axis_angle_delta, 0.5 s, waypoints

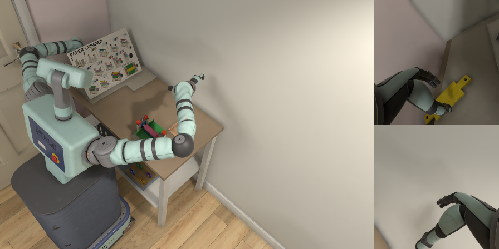R 648 -238 313, 47 7 -88, 87 13 48, 81, tips 13 -10 103, 18 89 104, 3 90 105. L 564 582 48, -1 0 -100, -72 -69 0, 48, tips 13 -9 105, 20 -69 106, 6 -70 105. Base. Camera -280 -830 1363, 52 35 -78, 64 -76 9

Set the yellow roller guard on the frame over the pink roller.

right position: 0.0 0.0 0.0; rotation: -0.17 0.86 -0.48 0.6; index: 0.0 0.0 0.0
left position: 0.0 0.1 -3.2; rotation: 0.36 -0.83 -0.43 1.0; gripper: 4.8; thumb: 0.0 0.0 0.0; index: 0.0 0.0 0.0; middle: 0.0 0.0 0.0
base: 0.0 0.1 0.0
